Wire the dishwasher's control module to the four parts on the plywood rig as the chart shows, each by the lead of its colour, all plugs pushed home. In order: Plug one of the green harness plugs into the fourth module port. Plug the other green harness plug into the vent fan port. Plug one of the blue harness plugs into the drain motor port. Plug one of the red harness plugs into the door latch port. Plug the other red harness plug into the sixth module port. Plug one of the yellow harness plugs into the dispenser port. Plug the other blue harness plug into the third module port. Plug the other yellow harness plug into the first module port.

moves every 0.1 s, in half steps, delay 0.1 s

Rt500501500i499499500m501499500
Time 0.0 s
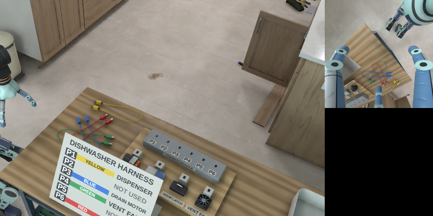C547 R373764486501600500512500599142t500418647i571541647m429541647e306701541

Rt500504500i494497501m506497501
Rt500522506i478487506m522487506
Rt500534507i477487505m523487505
Rt500534506i477487504m523487504
Rt500538499i477487501m523487501
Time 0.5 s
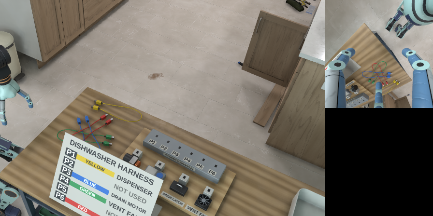C547 R373764486501600500512500599110t500437652i555532651m445532651e306701541

Rt500540491i477487498m523487498
Rt500540486i478487497m522487497
Rt500537479i480489495m520489495
Rt500532474i487492496m513492496
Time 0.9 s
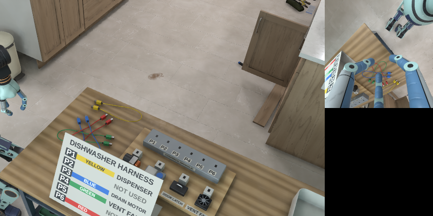C547 R373764486501600500512500599037t500486646i528516651m472516651e306701541

Rt500527473
Rt500520476
Rt500512483
Rt500505487
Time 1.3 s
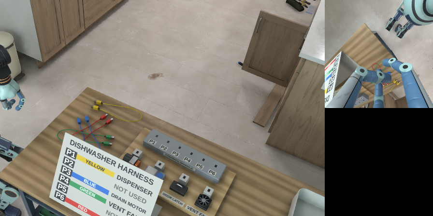C547 R373764486501600500512500599024t500523616i516509647m484509647e306701541

B500501500
Rt500500495 B501503500
Rt500499496 B502505499
B502508499
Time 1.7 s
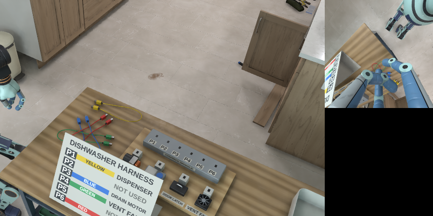C547 R373764486501600500512500599026t500528603i516509647m484509647e306701541

B503511499
Rt500500499 B504514499
B505516498
Rt500500501 B505518498
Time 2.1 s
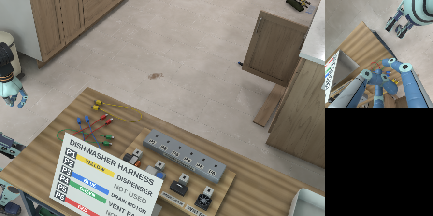C547 R375764490501600500512500599026t500527600i516509647m484509647e308701546

Rt500500501 B506521498
B507523498
Rt500501502 B508525497
B508527497
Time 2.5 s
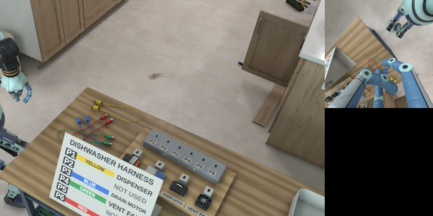C547 R378764498501600500513500599026t500527600i516509647m484509647e312701554

B508530497
B509532497
B510532497
B510534497
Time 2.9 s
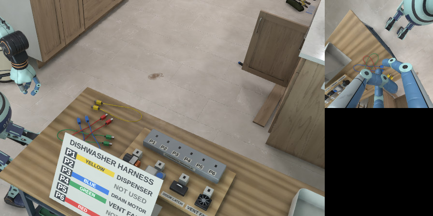C547 R383764510501600500514500599027t500529602i516509647m484509647e317701566

B510535496
B511537496
B511538496
B511539496
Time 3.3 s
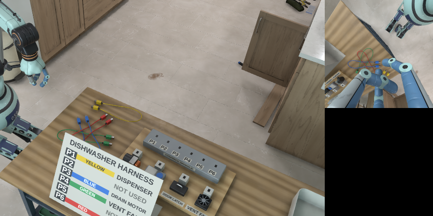C547 R389764523501600500515500599027t500529602i516509647m484509647e324701580

B511539496
B512540496
B512540496
B512540496
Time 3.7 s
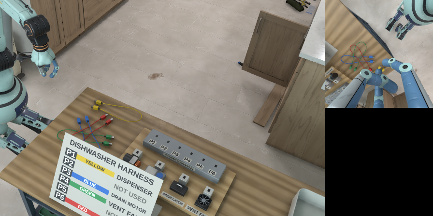C547 R396764539501600500516500599027t500528602i516509647m484509647e331701597

B512540496
B512539496
B511539496
B511539496
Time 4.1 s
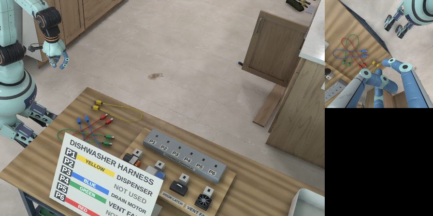C547 R404764554501600500517500598027t500529602i516509647m484509647e339701613

B511538496
B511536496
B510535497
B510534497
